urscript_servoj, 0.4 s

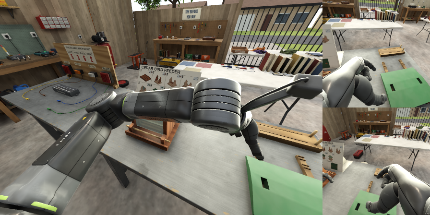R joints 118 105 -66 113 113 -83 43, 324 -422 319, 18 58 -79, 97 -26 3, 47, tips 15 4 123, 15 89 124, 6 44 75, -10 40 66, -21 39 60. L joints 96 5 -68 114 60 -81 109, 356 -189 236, -16 -60 -78, -98 19 6, 47, tips 15 -4 124, 15 -90 124, 7 -43 74, -10 -40 66, -22 -39 59. Torso joints 231. Base. Head 11 31. Camera 130 14 493, 78 17 -60, 19 -98 -2
servoj([2.0599, 1.8361, -1.1463, 1.9717, 1.9776, -1.4425, 0.7483]) # right
rq_move(130) # right
set_thumb([0.015, 0.004, 0.123]) # right
set_index([0.015, 0.089, 0.124]) # right
set_middle([0.006, 0.044, 0.075]) # right
set_ring([-0.010, 0.040, 0.066]) # right
set_little([-0.021, 0.039, 0.060]) # right
servoj([1.6837, 0.0945, -1.1838, 1.9836, 1.0456, -1.4134, 1.9094]) # left
rq_move(130) # left
set_thumb([0.015, -0.004, 0.124]) # left
set_index([0.015, -0.090, 0.124]) # left
set_middle([0.007, -0.043, 0.074]) # left
set_ring([-0.010, -0.040, 0.066]) # left
set_little([-0.022, -0.039, 0.059]) # left
set_torso([0.231])
set_base([0.000, 0.000, 0.0000])
set_head([0.1958, 0.5489])

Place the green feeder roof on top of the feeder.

servoj([2.0444, 1.9620, -1.2309, 1.7464, 2.0722, -1.4841, 0.4266]) # right
set_thumb([0.015, 0.005, 0.123]) # right
set_index([0.015, 0.090, 0.124]) # right
set_middle([0.006, 0.044, 0.074]) # right
set_ring([-0.009, 0.040, 0.066]) # right
servoj([1.5335, 0.0199, -1.3465, 1.9238, 0.7838, -1.2474, 1.9791]) # left
set_thumb([0.015, -0.005, 0.123]) # left
set_middle([0.007, -0.043, 0.075]) # left
set_base([0.000, 0.000, 0.0003])
